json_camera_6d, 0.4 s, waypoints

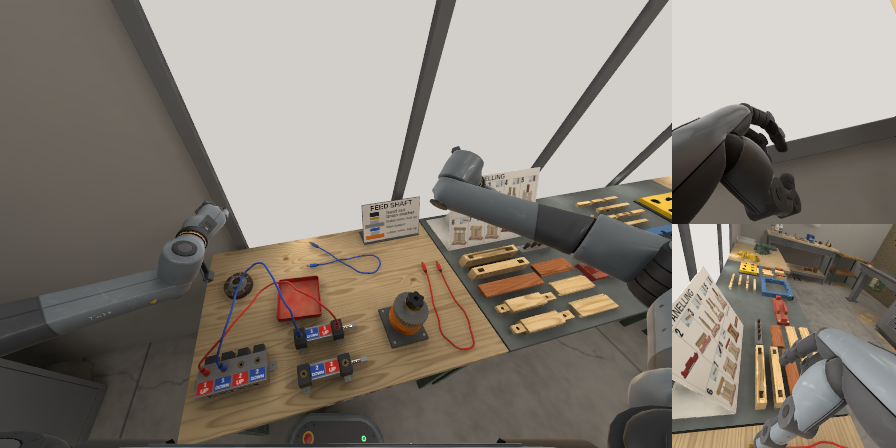R 410 -47 681, 9 39 92, 97 17 -17, 58, tips 17 -5 124, 28 94 127, 6 43 75, -13 40 67. L -380 -18 648, -69 -17 71, -60 69 -41, 14, tips 18 -25 108, 26 -68 109, 6 -44 75, -13 -40 67. Base. Camera 770, 0 -70 -71
{"right": {"position": [0.410, -0.047, 0.681], "rotation": [0.221, -0.905, 0.362, 0.971, 0.170, -0.168], "gripper": 0.058, "thumb": [0.017, -0.005, 0.124], "index": [0.028, 0.094, 0.127], "middle": [0.006, 0.043, 0.075], "ring": [-0.013, 0.040, 0.067]}, "left": {"position": [-0.380, -0.018, 0.648], "rotation": [0.416, 0.705, 0.575, -0.596, 0.689, -0.413], "gripper": 0.014, "thumb": [0.018, -0.025, 0.108], "index": [0.026, -0.068, 0.109], "middle": [0.006, -0.044, 0.075], "ring": [-0.013, -0.040, 0.067]}, "base": [0.000, 0.000, 0.000]}

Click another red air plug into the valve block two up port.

{"right": {"position": [0.401, -0.008, 0.713], "rotation": [0.224, -0.893, 0.390, 0.971, 0.169, -0.169], "gripper": 0.036, "thumb": [0.017, 0.011, 0.112], "index": [0.026, 0.080, 0.111], "middle": [0.006, 0.043, 0.075], "ring": [-0.013, 0.040, 0.068]}, "left": {"position": [-0.380, -0.018, 0.648], "rotation": [0.416, 0.705, 0.575, -0.596, 0.689, -0.413], "gripper": 0.014, "thumb": [0.018, -0.025, 0.108], "index": [0.026, -0.068, 0.109], "middle": [0.006, -0.044, 0.075], "ring": [-0.013, -0.041, 0.066]}, "base": [0.000, 0.000, 0.000]}
